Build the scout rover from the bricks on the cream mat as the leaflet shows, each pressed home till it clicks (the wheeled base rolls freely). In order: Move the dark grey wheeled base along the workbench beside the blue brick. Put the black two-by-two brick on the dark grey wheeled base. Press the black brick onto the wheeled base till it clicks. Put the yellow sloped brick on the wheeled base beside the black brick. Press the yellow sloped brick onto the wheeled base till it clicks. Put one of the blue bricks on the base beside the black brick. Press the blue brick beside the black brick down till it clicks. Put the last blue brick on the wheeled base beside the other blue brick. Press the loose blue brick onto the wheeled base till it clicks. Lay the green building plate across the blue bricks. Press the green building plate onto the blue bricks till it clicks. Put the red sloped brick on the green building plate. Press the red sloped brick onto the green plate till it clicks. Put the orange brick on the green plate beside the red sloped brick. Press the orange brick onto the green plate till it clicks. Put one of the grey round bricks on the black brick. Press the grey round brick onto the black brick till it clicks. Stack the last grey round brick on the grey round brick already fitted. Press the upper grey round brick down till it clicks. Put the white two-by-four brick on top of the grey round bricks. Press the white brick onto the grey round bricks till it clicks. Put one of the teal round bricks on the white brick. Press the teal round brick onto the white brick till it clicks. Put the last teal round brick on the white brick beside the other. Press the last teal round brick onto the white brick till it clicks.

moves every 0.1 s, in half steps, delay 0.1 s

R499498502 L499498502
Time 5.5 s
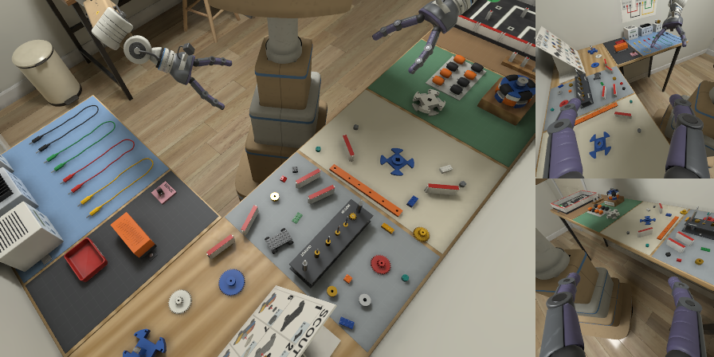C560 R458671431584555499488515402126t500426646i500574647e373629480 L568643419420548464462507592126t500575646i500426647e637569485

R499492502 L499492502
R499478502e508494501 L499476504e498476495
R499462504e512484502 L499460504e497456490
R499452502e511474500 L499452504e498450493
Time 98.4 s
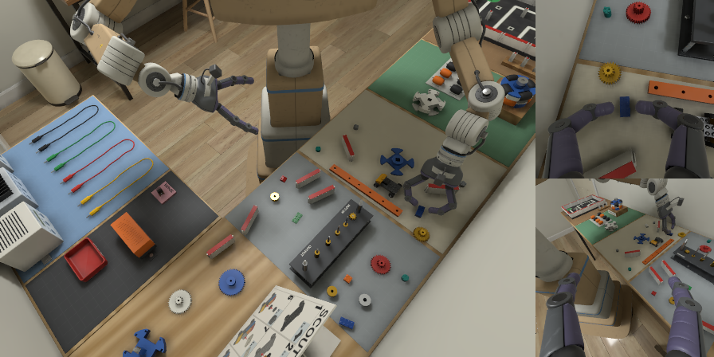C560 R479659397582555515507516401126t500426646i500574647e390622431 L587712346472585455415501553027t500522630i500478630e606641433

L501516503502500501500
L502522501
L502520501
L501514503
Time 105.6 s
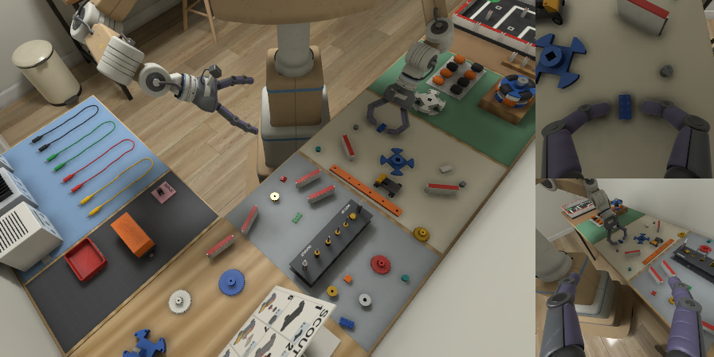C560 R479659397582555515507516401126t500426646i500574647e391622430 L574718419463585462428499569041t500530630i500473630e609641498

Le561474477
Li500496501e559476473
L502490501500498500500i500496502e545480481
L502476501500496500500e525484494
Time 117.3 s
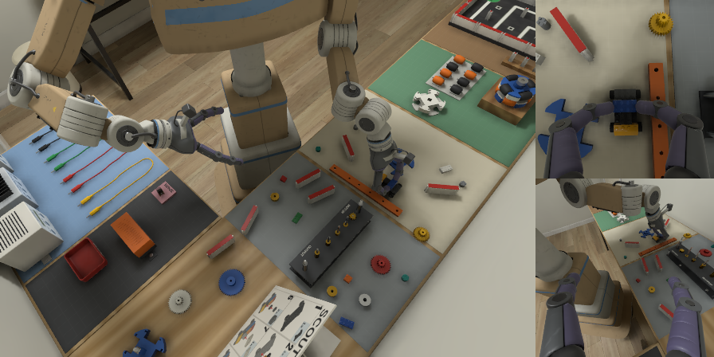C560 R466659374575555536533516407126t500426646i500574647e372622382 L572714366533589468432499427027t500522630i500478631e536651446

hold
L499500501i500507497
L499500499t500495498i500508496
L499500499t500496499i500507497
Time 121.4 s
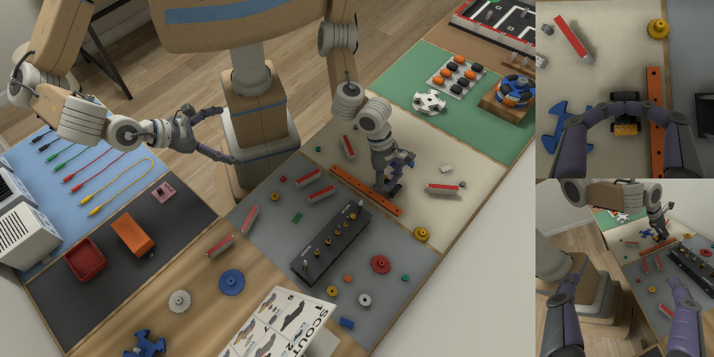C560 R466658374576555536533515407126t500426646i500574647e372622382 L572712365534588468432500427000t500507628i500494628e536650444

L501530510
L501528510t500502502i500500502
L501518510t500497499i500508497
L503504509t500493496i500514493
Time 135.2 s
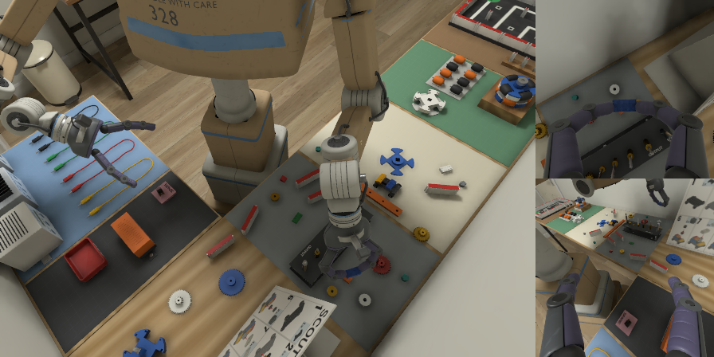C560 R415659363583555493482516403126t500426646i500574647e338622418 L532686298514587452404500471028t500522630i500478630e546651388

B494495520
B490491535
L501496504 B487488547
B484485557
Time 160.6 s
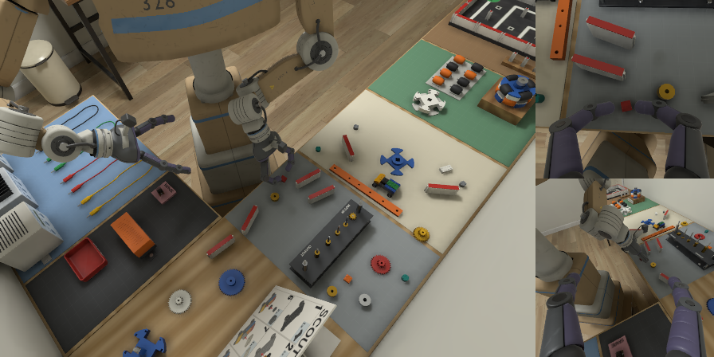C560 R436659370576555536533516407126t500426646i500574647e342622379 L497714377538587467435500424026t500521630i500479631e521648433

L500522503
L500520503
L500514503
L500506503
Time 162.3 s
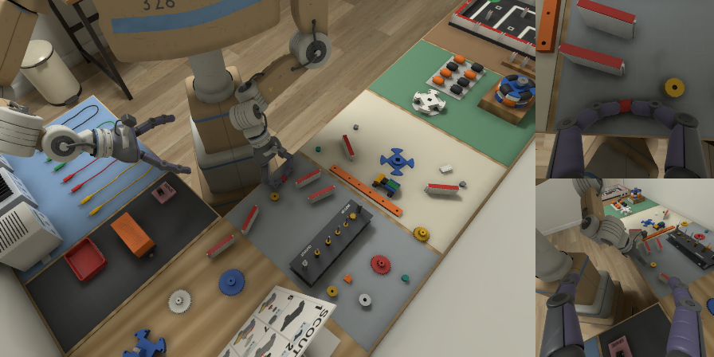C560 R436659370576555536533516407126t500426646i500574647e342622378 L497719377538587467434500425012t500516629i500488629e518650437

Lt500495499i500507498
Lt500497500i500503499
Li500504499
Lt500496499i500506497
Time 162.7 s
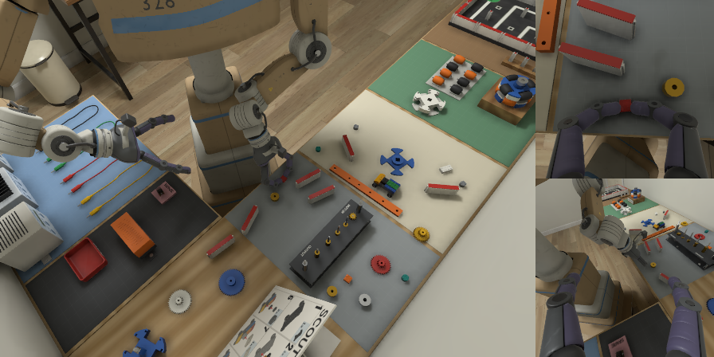C560 R436659370576555536533516407126t500426646i500574647e342622378 L497718378538587467434500425012t500515629i500487630e518650437

L503488503t500495498i500508496
L503470503i500509495
L516446496500506500500t500497498i500506497
L543428490500512500500t500498499i500505498
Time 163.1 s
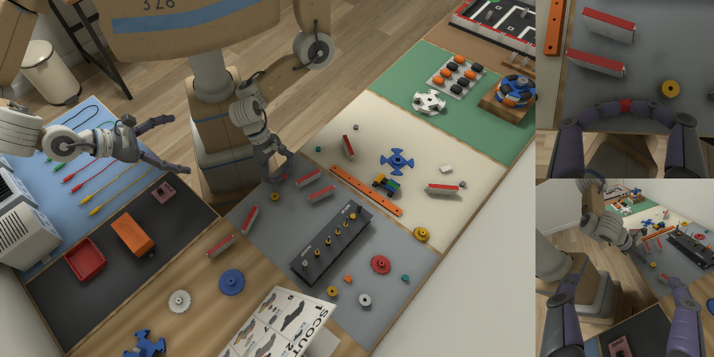C560 R436659370576555536533516407126t500426646i500574647e342622378 L498712377537587466433500426011t500515629i500487630e523648432

L573432487500514500500t500497499i500506497
L601452482500516500500t500496498i500508496
L611470479500516500500t500495497i500509495
L610482477500516500500t500494497i500510495
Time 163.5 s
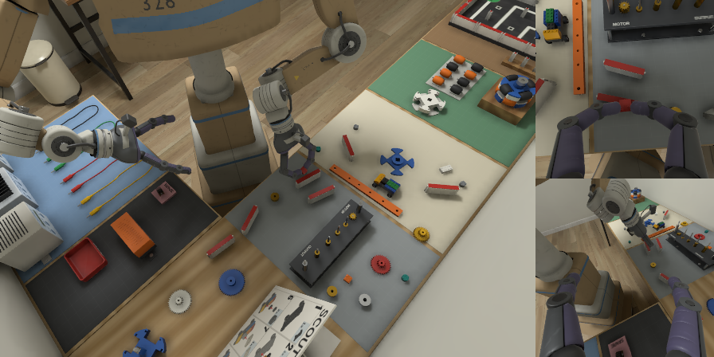C560 R436659370576555536533516407126t500426646i500574647e342622379 L520701372531587462423499436011t500515629i500488630e541645437

L597490481500512497500t500493497i500511494e488536599
L578496487499508496500i500512494e481524570
L548498493497506497500t500493497
L523498498
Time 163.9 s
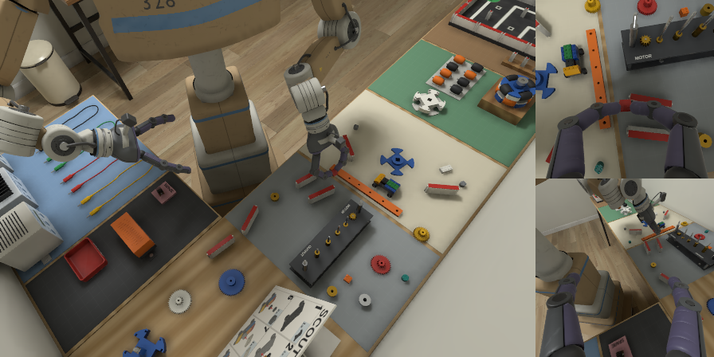C560 R436659370576555536533516407126t500426646i500574647e342622379 L534701369530587460420500440011t500515629i500488630e538650453

L506498500i500511494
L501498501t500496498i500507496
Lt500497499i500505497
hold
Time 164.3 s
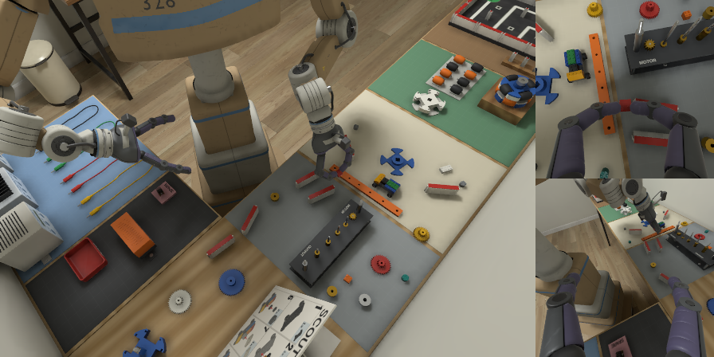C560 R436659370576555536533516407126t500426646i500574647e342622379 L535701369530587460420500440011t500515629i500487630e537650454

Li500506497
L499498501
hold
hold
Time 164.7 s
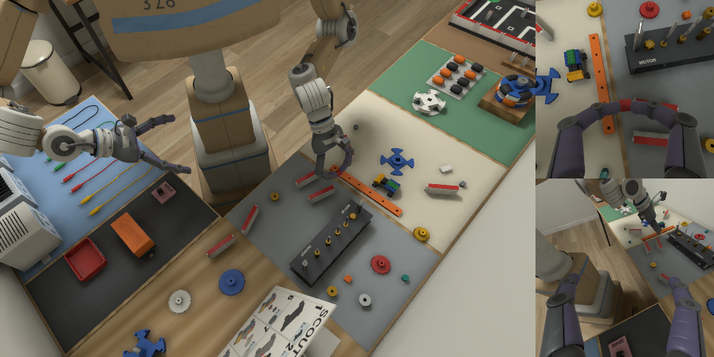C560 R436659370576555536533516407126t500426646i500574647e342622379 L534701369530586460420500440012t500515630i500487630e537650453

hold
B501502500
B505511500
B510525500
B515538500
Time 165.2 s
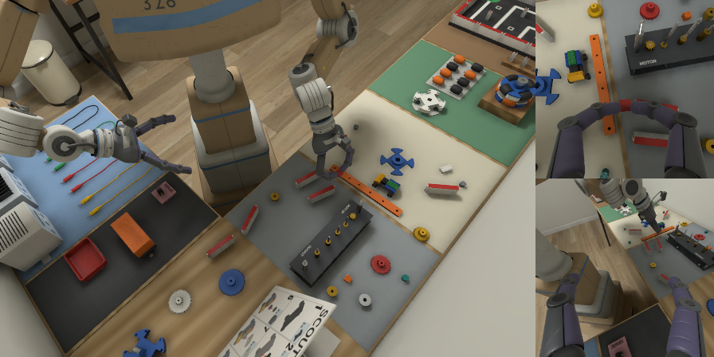C560 R440659369576554536533515407126t500426646i500574647e348622378 L539700368531586460420501440012t500515630i500487630e543651453

B519546500
B522550500
B521549500
B518545500
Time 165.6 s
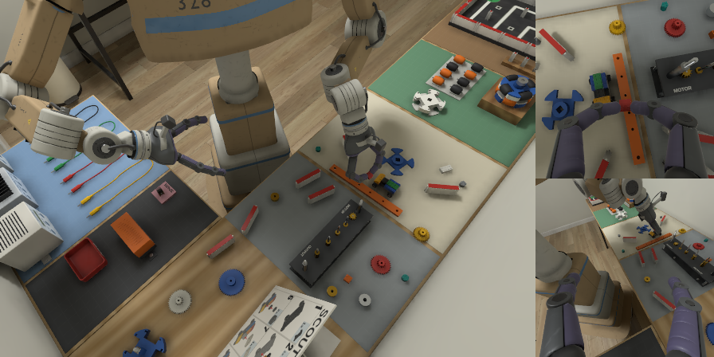C560 R465659365575555536533516407126t500426646i500574647e370622374 L563701365530587460420500440012t500515630i500487630e566650449

B514534500
B509521501
hold
hold
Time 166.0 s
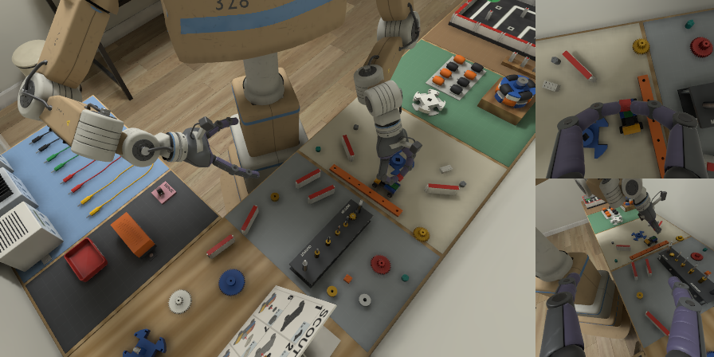C560 R476658364575555536533516407126t500426646i500574647e380622373 L575701364530587460420500440012t500515630i500487630e577650448

hold
hold
hold
hold
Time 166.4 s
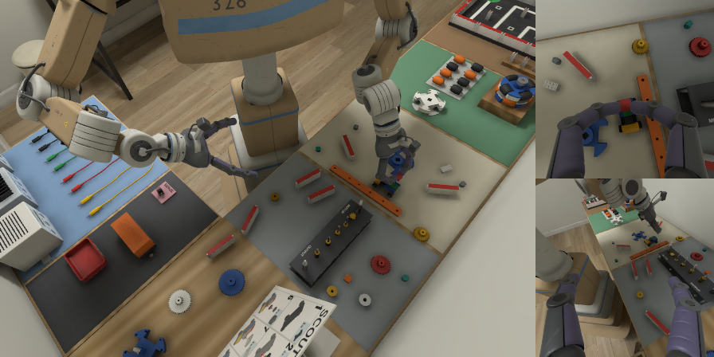C560 R475659364576555536533516407126t500426646i500574647e381622373 L573701364530587460420500440012t500515630i500487630e576650448

hold
hold
L499514501
L500532503
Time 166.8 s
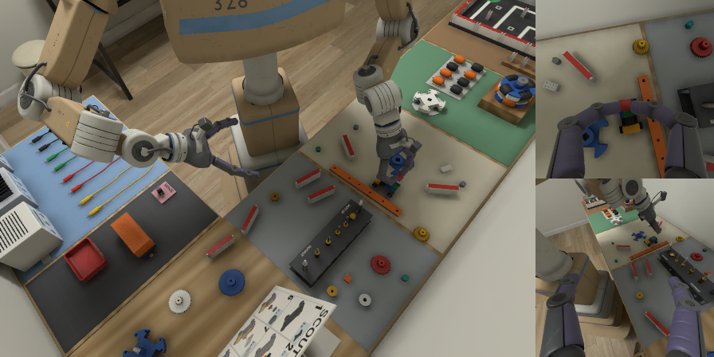C560 R475659364575555536533516407126t500426646i500574647e381622373 L573702364530587460420500440012t500515630i500487630e575651449

L500538503
L500534503i500507496
L498522504i500506497
hold
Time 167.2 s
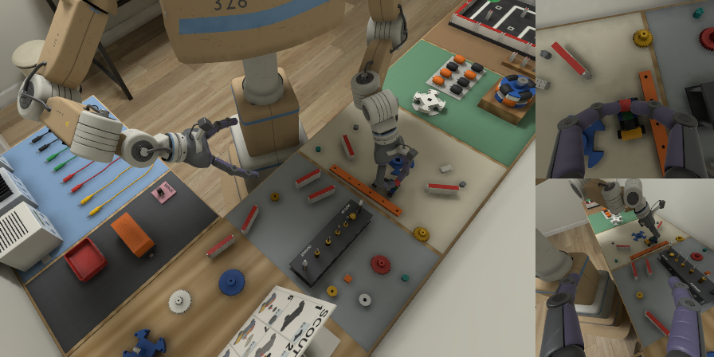C560 R475659364575555536533516407126t500426646i500574647e381622373 L573710364530587460420500440012t500515630i500487630e569653451

hold
hold
L501498501500492500500
L501498501500486500500
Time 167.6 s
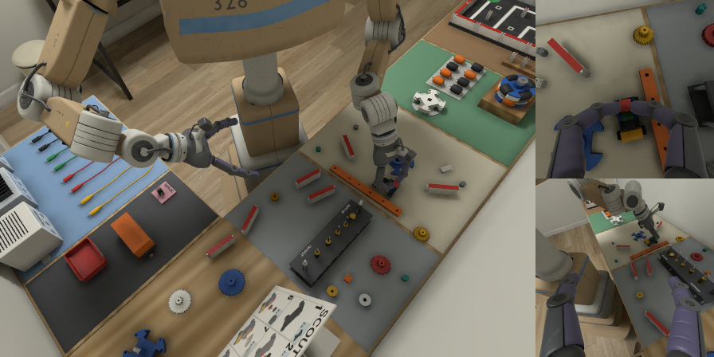C560 R475659364575555536533516407126t500426646i500574647e381622373 L573710364532587461422500437012t500515630i500487630e569653450

L500498500500484500500
L501500501500484500500
L503498500
hold
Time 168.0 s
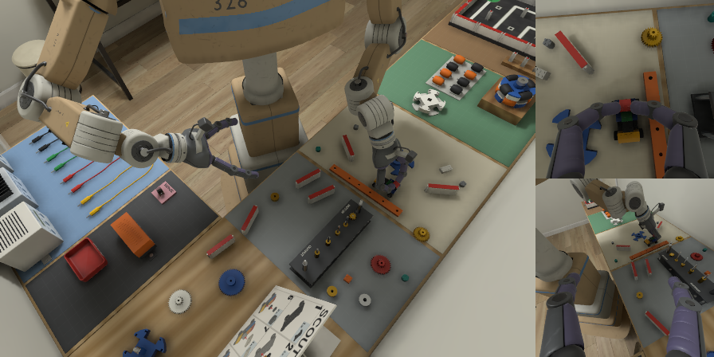C560 R475659364575555536533516407126t500426646i500574647e381622373 L573710364535587464428500431012t500515630i500487630e569652446

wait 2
L500498503
L500500503
L500502503
hold
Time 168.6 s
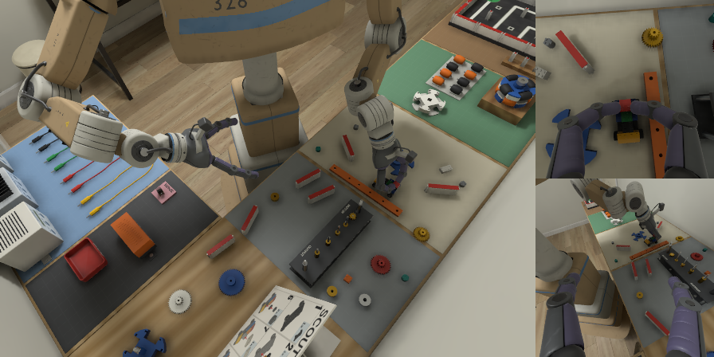C560 R475659364575555536533516407126t500426646i500574647e381622373 L573710364535587464428500431012t500515630i500487630e568652446

L501502504
L500502503
hold
L497500500i500507497
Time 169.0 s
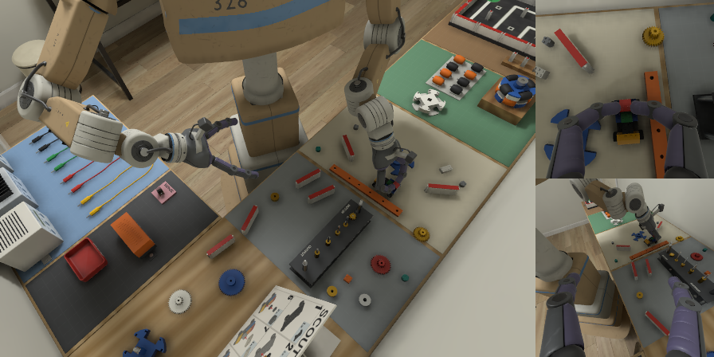C560 R475659364575555536533516407126t500426646i500574647e381622373 L573711364535586464428500431012t500515629i500487630e568652447

Lt500496498i500508496
L497500497t500495498i500509495
Li500510495
L497498500t500494498i500512494
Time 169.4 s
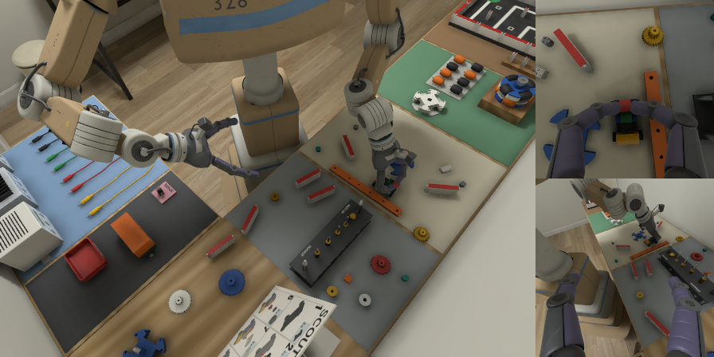C560 R475659364575555536533516407126t500426646i500574647e381622373 L573711363535587464428500431011t500515629i500487630e568652446

Lt500494497i500513493
hold
hold
hold
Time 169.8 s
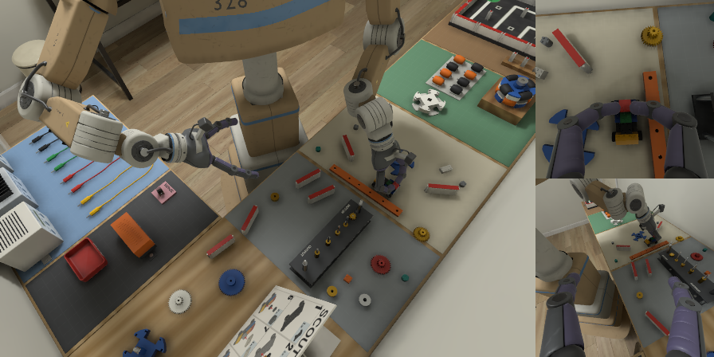C560 R475659364575555536533516407126t500426646i500574647e381622373 L573711363535587464428500431011t500514629i500487630e568652446

hold
hold
hold
Lt500497499i500507497
L501496504t500499500i500501500
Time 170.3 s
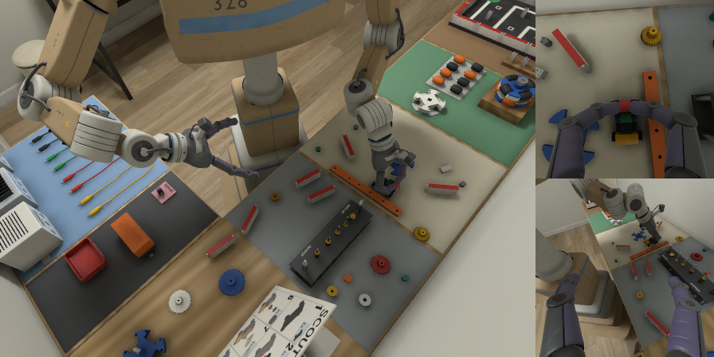C560 R475659364575555536533516407126t500426646i500574647e381622373 L573711363535587464428500431011t500514629i500487630e567652446

Lt500502500i500498500
L503494503t500503500i500496500
L503484503
L501474501
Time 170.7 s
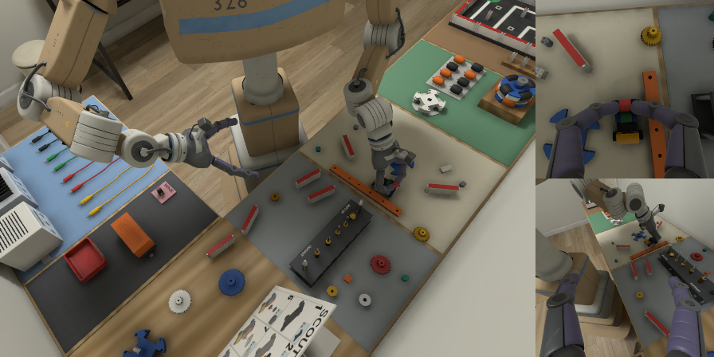C560 R475659364576555536533516407126t500426646i500574647e381622373 L573710364535587464428500431017t500517629i500484630e569652446

L501478501
Li500499500
hold
hold
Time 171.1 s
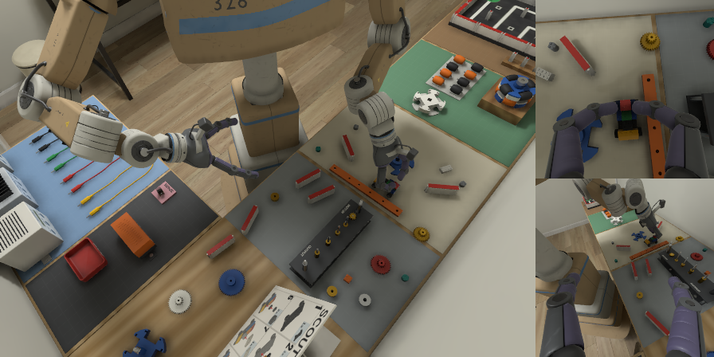C560 R475659364575555536533516407126t500426646i500574647e381622373 L573707364535587464428500431019t500518629i500483630e570652445

L500496500510500510500t500495500i500505500
L500496500521500519500
L501498501525500524500i500505500
L504498502525500524500t500497500i500505500
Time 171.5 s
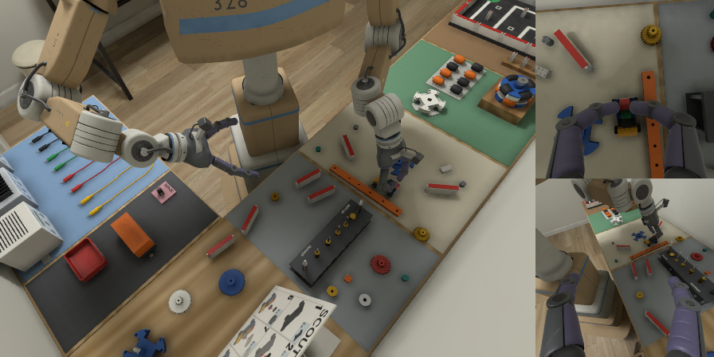C560 R475659364575555536533516407126t500426646i500574647e381622373 L573707363524594475428500431010t500513629i500487630e565652443

L503500503526498525500i500505500
L501498501526498525500t500497500i500505500
L501498501526500525500t500497500i500505500
L501500501522500521500t500496500i500505500
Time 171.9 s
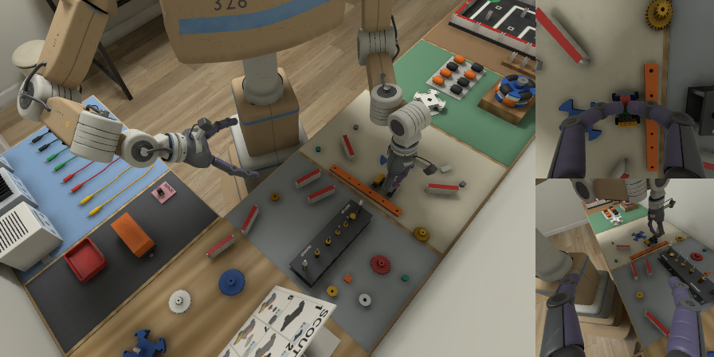C560 R475659364575555536533516407126t500426646i500574647e381622373 L573708364504600496428500431000t500510630i500493631e559650433

L501502501512500513500t500496500
L501506501t500496500
L500510503t500500499i500502499
L501514504t500497498i500507496
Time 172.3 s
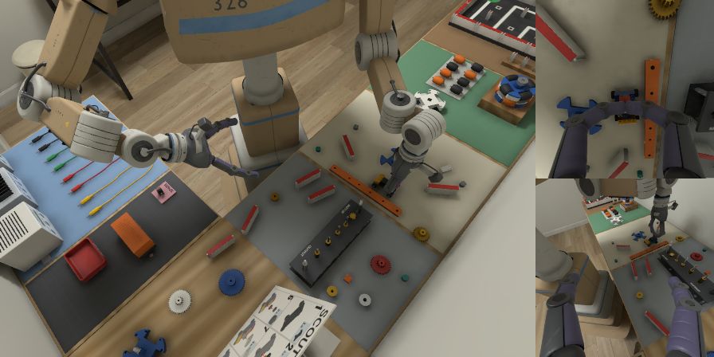C560 R475658364576555536533515407126t500426646i500574647e381622373 L573709364499600500428499431000t500507630i500494630e558649429

L501516504t500493495i500514492
L500520503t500489493i500519487
L501524504i500519489
L501528504
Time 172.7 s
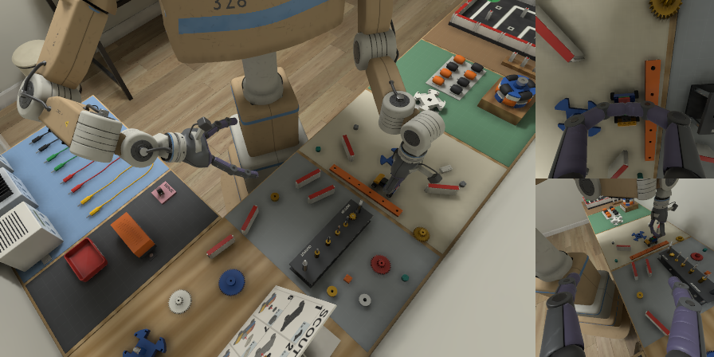C560 R475658365576555536533515407126t500426646i500574647e381622373 L573710364499600499428499431000t500507626i500495627e558648428

L500528506t500490496
L500526506i500519491
L500514506
L498502507
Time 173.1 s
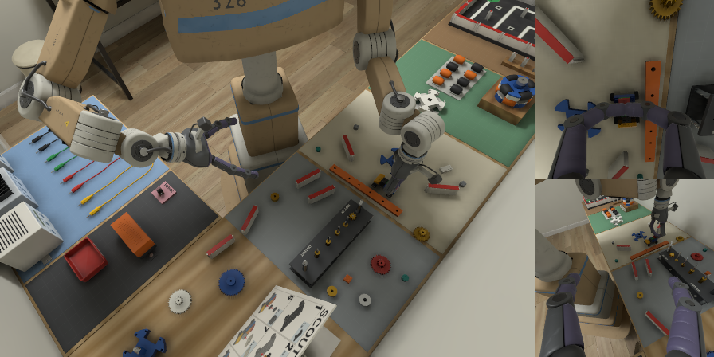C560 R475659364575555536533516407126t500426646i500574647e381622373 L573710364500600500428500431000t500507627i500496627e558648428

L500490506
L500482506
L501484504t500489493i500518488
Li500518487
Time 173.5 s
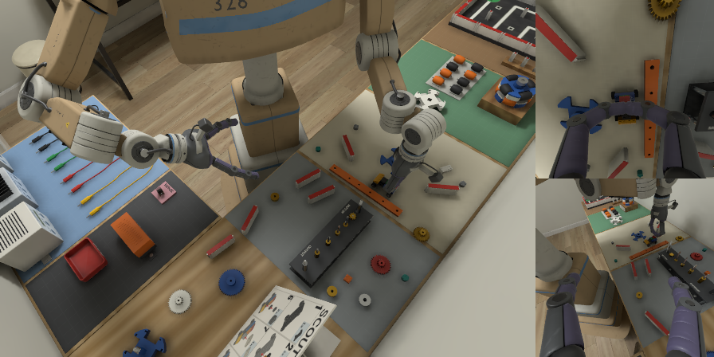C560 R475659364575555536533516407126t500426646i500574647e381622373 L573708364500600500428500431000t500507629i500497629e559649429

L500496503
hold
hold
L504484496t500489493i500517488
L509472486496496496500t500496496i500507493
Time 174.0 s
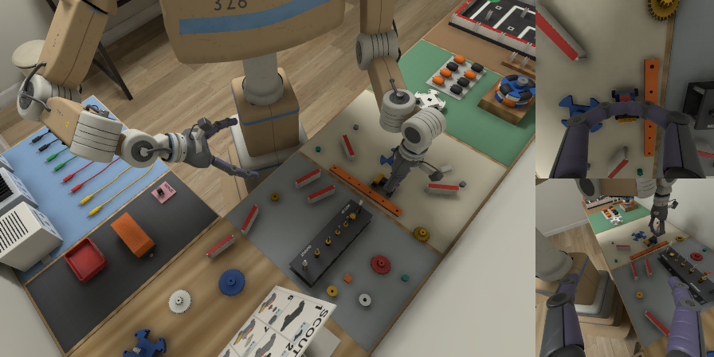C560 R475659364575555536533516407126t500426646i500574647e381622373 L573706364500600500428500431000t500507629i500497629e559648429

L521470464486484485500t500507500i500492499
L533476442478474477500t500514502i500483501
L538484432477470472500t500513503
L537488431477472469500t500508501i500489502
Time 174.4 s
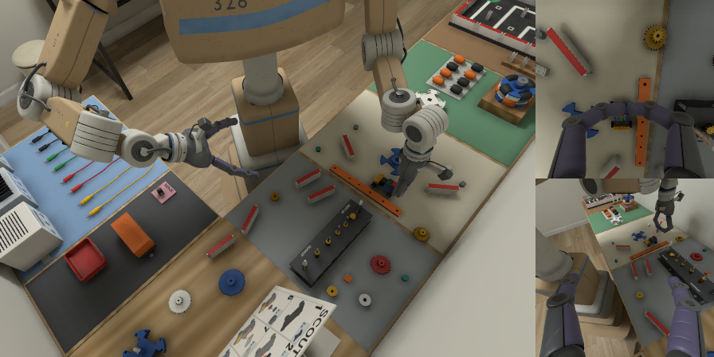C560 R475659364575555536533516407126t500426646i500574647e381622373 L580702352516598488441500420018t500519630i500484630e562646424

L529492446484480477500t500502500
L518494464491488487500
L509496483495494494500
Lt500499500i500500501
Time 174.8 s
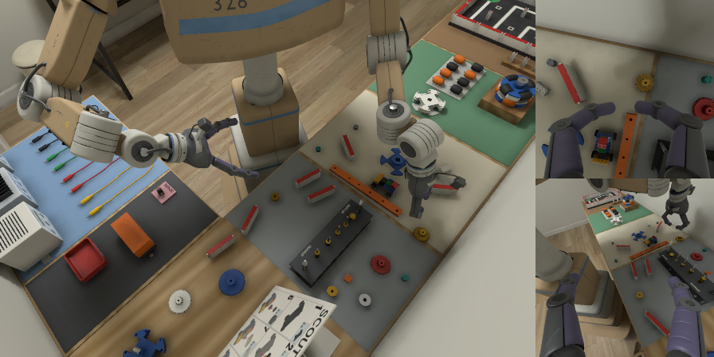C560 R475659364575555536533516407126t500426646i500574647e381622373 L584701342529594483450500414025t500521630i500480630e561642417

hold
Lt500499500i500501500
hold
hold
B502497495
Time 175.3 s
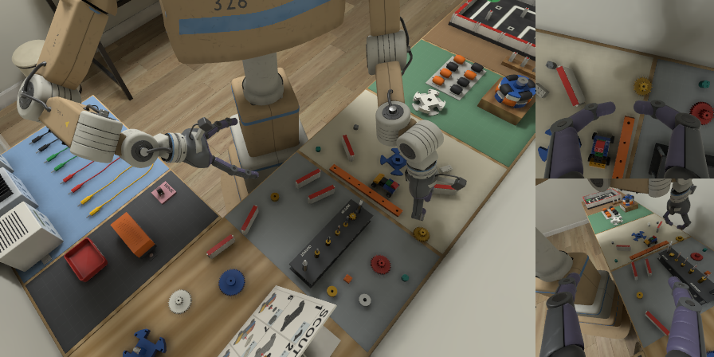C560 R475659364575555536533516407126t500426646i500574647e381622373 L584701342529594483450500414023t500520630i500480631e561642417

B507490482
B513480465
L494496497 B517471450
B520466443
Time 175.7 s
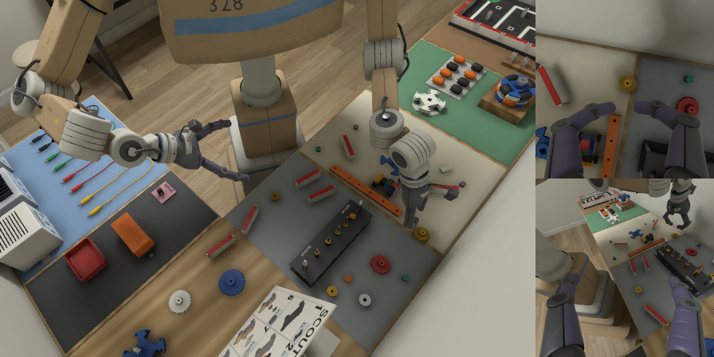C560 R461658359578555529524516404126t500426646i500574647e368622377 L568701326527594480442500419023t500520630i500480631e552642403

B520465441
B518469447
B514477460
B508488479
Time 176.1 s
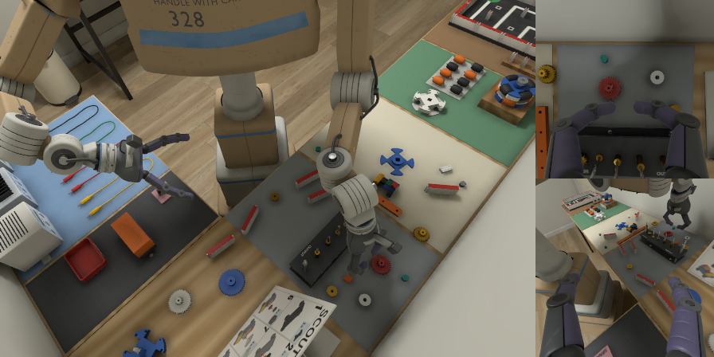C560 R435659353582555516509516402126t500426646i500574647e347622385 L536701304524594476430500429023t500520630i500480631e534642383

hold
hold
hold
hold
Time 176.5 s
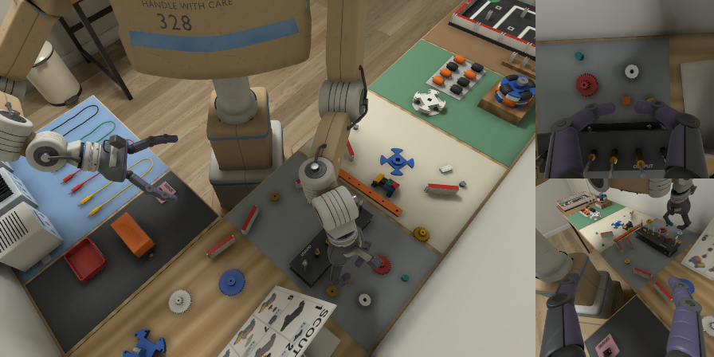C560 R436658353582555515508515402126t500426646i500574647e346622386 L536701303524594476429500430023t500520630i500480631e532642382

hold
hold
hold
hold
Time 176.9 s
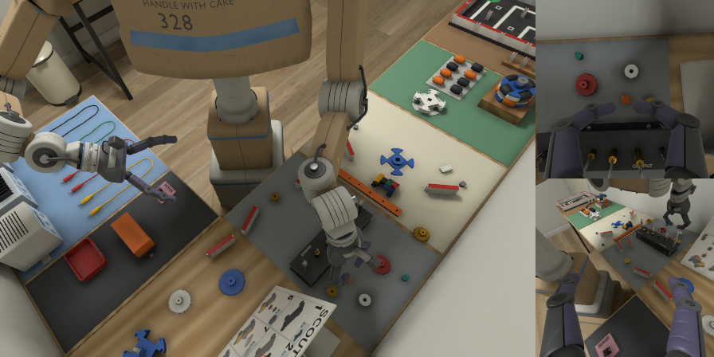C560 R435659353582555515508516402126t500426646i500574647e346622386 L535701303524594476429500430023t500520630i500480631e532642381

hold
L501498503
L501508503
L501518503
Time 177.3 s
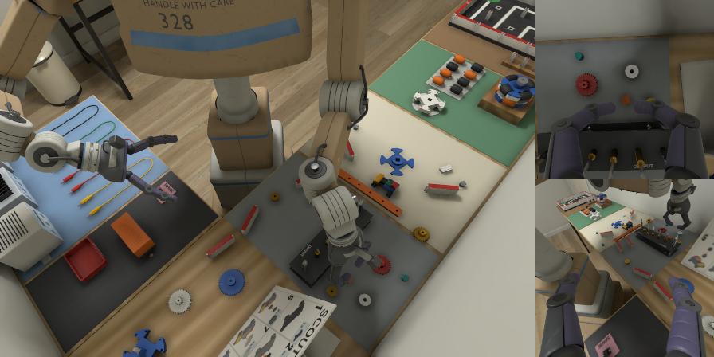C560 R435659353582555515508516402126t500426646i500574647e346622386 L535701303524594476429500430023t500520630i500480631e532642382

L501530503
L501540503
L501536503
L500524504
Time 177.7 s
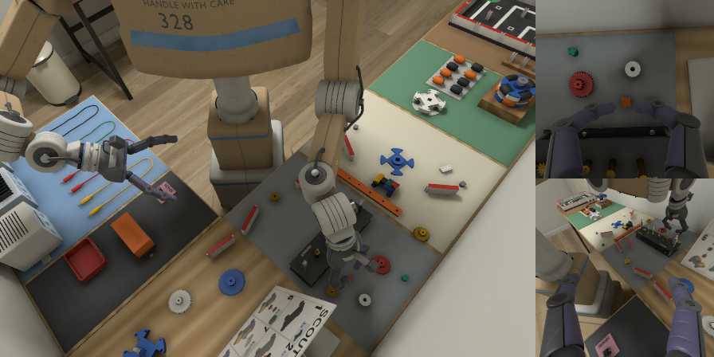C560 R435659353582555515508516402126t500426646i500574647e346622386 L535709303524594476429500430023t500520630i500480631e529642381

L502510504
hold
hold
Lt500495500i500505500
hold
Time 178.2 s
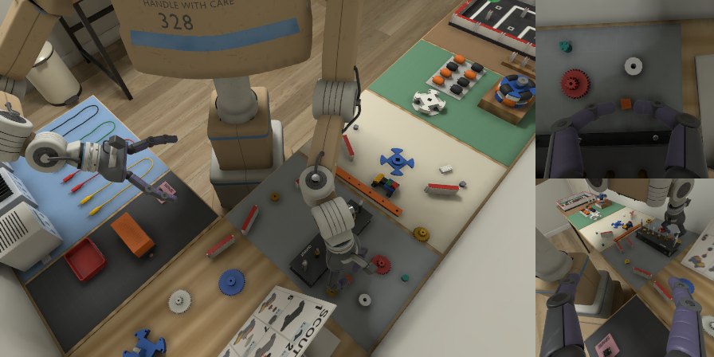C560 R435659353582555515508516402126t500426646i500574647e346622386 L535711303524594476429500430021t500519630i500481631e528642382

Li500505500
Lt500497500i500505500
Lt500497500i500505500
Lt500497500i500505500
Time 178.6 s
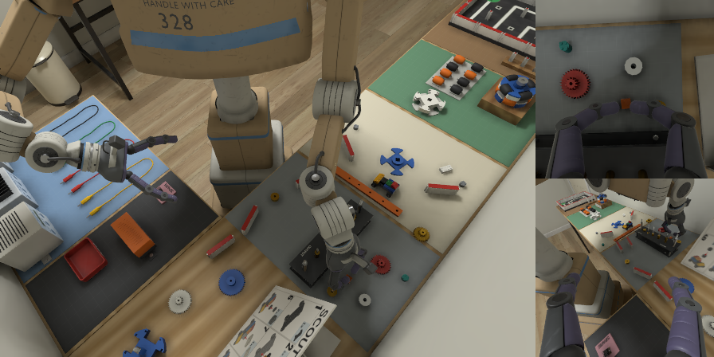C560 R435659353582555515508516402126t500426646i500574647e346622386 L535711303524594476429500430009t500514630i500488631e528642382

Lt500496500i500505500
Lt500496500i500505500
Lt500496500i500505500
Lt500496500i500504500
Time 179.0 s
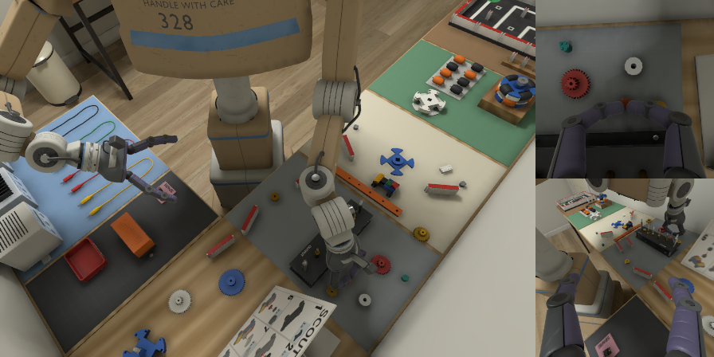C560 R435659353582555515508516402126t500426646i500574647e346622386 L535711303524594476429500430000t500509630i500493631e528642382

Lt500496500
Lt500498498i500504498
Lt500498498i500505497
hold
L501498503
L501502503
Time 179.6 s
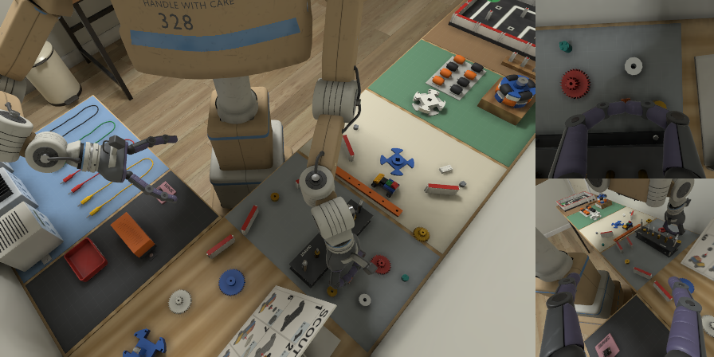C560 R435659353582555515508516402126t500426646i500574647e346622386 L535711303524594476429500430000t500508630i500495631e528642382

L501508503
L501512503
L502514501
L501514503
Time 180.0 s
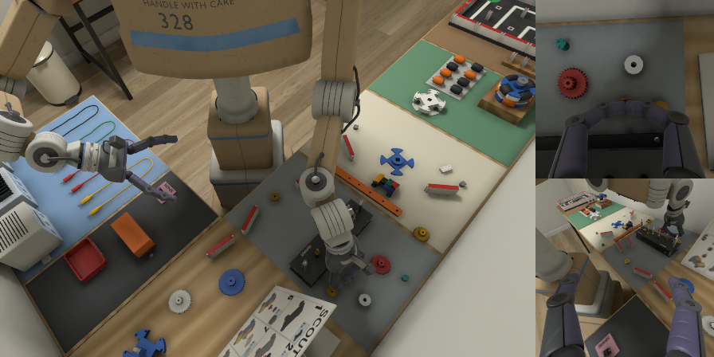C560 R435659353582555515508516402126t500426646i500574647e346622386 L535715303524594476429500430000t500508630i500495631e527641381

L501510503t500499499i500503498
hold
L502502504t500497498i500507496
Lt500494497i500510494
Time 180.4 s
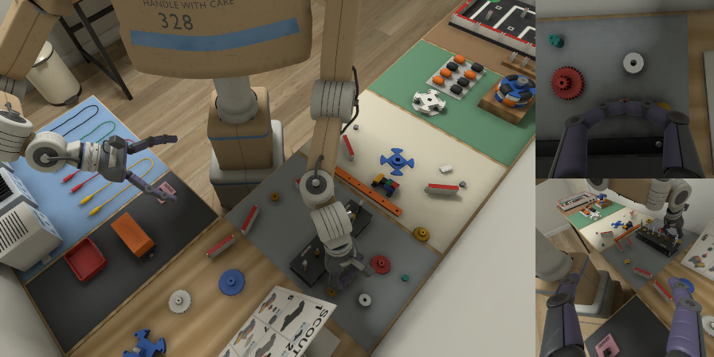C560 R435659353582555515508516402126t500426646i500574647e346622386 L534716303524594476429500430000t500507629i500495630e527641380

Li500511494
hold
L507500500
L513500494
L518500490
L520500487
